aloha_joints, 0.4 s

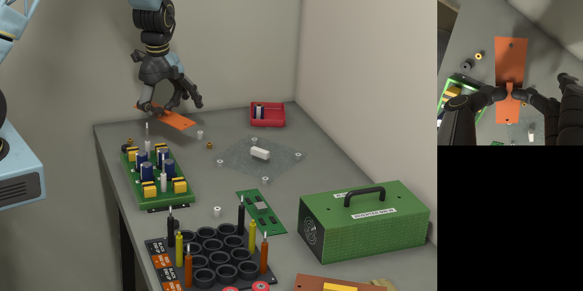R joints -13 31 12 118 -17 26 24, 614 230 89, 11 3 -99, 97 24 11, 5, tips 0 -17 157, 30 102 173, 0 12 159, -30 96 176. Torso joints 540. Base. Camera -179 -1329 922, 46 75 -47, 86 -52 2
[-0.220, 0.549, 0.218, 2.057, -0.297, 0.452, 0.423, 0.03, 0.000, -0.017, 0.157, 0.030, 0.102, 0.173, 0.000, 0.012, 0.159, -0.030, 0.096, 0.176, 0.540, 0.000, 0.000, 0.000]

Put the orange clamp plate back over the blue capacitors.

[-0.131, 0.373, 0.212, 2.207, -0.223, 0.482, 0.474, 0.00, 0.000, -0.002, 0.149, 0.030, 0.098, 0.175, 0.000, -0.011, 0.144, -0.030, 0.095, 0.177, 0.541, 0.000, 0.000, 0.000]
